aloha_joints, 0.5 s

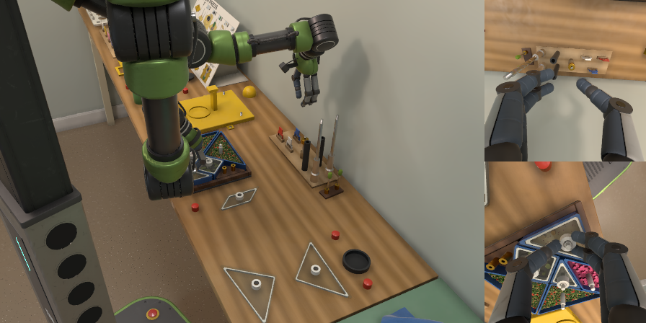R joints -60 6 84 -38 -94 -84, 342 99 862, -3 2 -100, -79 61 4, 13, tips 0 -14 145, 12 17 146, -12 15 146. L joints -31 50 45 -38 -101 -85, 670 -54 1058, -1 -3 -100, 34 94 -4, 32, tips 0 25 146, 12 -24 147, -12 -24 146. Torso joints 758. Base. Camera -276 -827 1774, 53 58 -62, 74 -67 0
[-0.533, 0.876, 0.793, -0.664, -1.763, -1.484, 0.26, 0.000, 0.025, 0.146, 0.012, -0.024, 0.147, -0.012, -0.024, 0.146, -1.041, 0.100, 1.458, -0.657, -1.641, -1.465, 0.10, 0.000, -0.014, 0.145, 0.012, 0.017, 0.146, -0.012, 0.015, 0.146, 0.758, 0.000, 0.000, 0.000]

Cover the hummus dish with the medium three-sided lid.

[-0.533, 0.876, 0.794, -0.665, -1.763, -1.484, 0.26, 0.000, 0.025, 0.146, 0.012, -0.025, 0.146, -0.012, -0.024, 0.146, -1.041, 0.085, 1.534, -0.660, -1.685, -1.510, 0.18, 0.000, -0.020, 0.145, 0.012, 0.023, 0.146, -0.012, 0.021, 0.147, 0.758, 0.000, 0.000, 0.000]
